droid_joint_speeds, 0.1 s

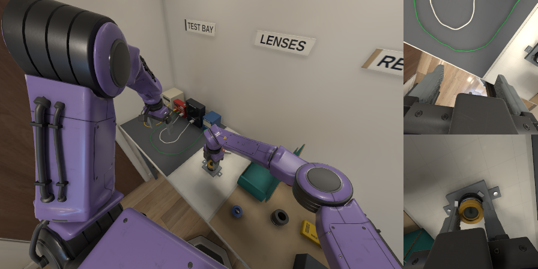R joints 91 -13 71 60 75 88 76, 473 144 51, 0 0 -100, 50 86 0, 42. L joints 153 -2 -29 107 35 -60 -21, 455 409 207, 0 0 -100, 0 -100 0, 94. Torso joints 793. Base. Camera 122 35 657, 62 30 -73, 43 -90 0

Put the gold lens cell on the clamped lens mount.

[0.00, 0.00, 0.00, 0.00, 0.00, 0.00, 0.00, 0.68, 0.00, 0.00, 0.00, 0.00, 0.00, 0.00, 0.00, 0.00, 0.000, 0.000, 0.000, 0.00]
